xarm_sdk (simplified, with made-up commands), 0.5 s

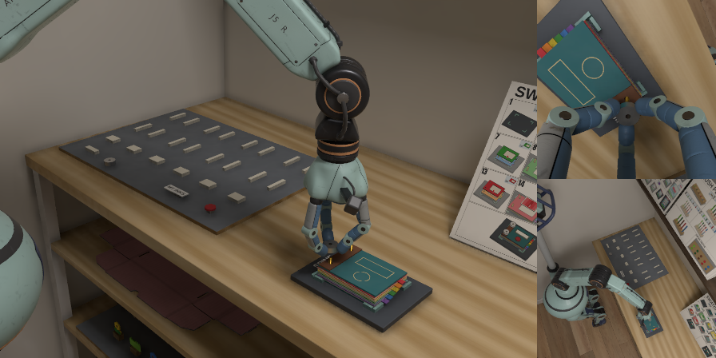R 380 -392 74, 1 -1 -100, -41 91 -1, 20, tips 0 -16 146, 16 10 146, -16 9 146. Base. Camera -264 -878 580, 64 62 -44, 70 -71 2
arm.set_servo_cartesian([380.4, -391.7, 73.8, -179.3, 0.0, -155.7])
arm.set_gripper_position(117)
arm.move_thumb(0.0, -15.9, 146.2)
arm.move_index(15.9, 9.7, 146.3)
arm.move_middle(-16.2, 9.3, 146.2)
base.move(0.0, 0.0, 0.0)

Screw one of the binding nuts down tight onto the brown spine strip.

arm.set_servo_cartesian([377.9, -395.0, 65.4, -179.3, -0.2, -155.6])
arm.set_gripper_position(26)
arm.move_thumb(0.0, -10.2, 143.4)
arm.move_index(7.7, 5.2, 142.7)
arm.move_middle(-8.2, 6.3, 142.3)
